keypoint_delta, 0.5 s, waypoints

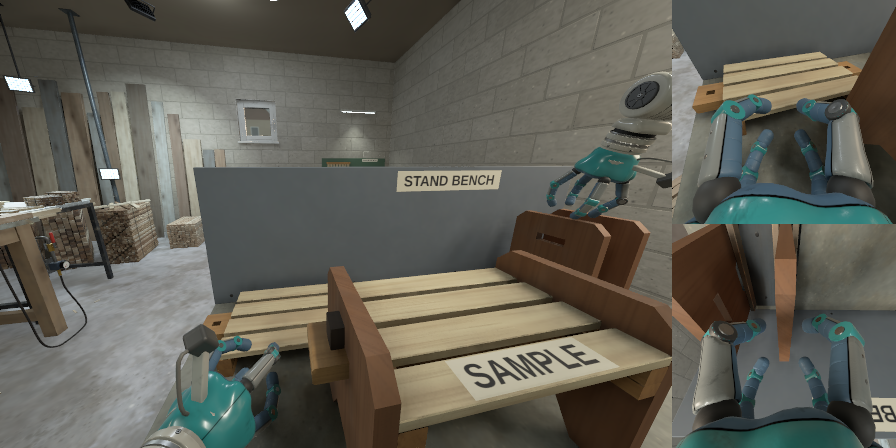R 527 93 489, -7 93 36, -83 -25 50, 56, tips 0 -35 123, 35 0 123, 0 35 123, -35 0 123. L -107 263 245, 15 26 95, 73 -68 7, 41, tips 0 27 123, 27 0 123, 0 -27 123, -27 0 123. Base. Head -35 15. Camera 327, 0 26 97, 100 0 0

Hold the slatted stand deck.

R497536505484496510516506491t500511500i490500500m500490500r508500500 L500500500497503501503497501t500500500i500500501m500500501r500500501 B500500500
